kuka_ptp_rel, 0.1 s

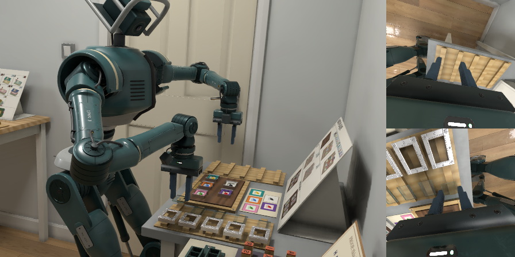R joints 44 49 -60 128 -117 101 -21, 333 -184 848, 0 0 -100, -100 0 0, 33. L joints 86 73 -95 125 -96 84 -37, 358 296 907, 0 1 -100, 100 1 0, 43. Torso joints 381. Base. Camera 648 -1158 1282, -28 93 -22, 95 30 6

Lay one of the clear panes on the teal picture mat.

R: PTP_REL {A1 3.98, A2 -3.45, A3 -4.15, A4 -1.51, A5 0.81, A6 -0.37, A7 3.44}
R: GRIP(27.2)
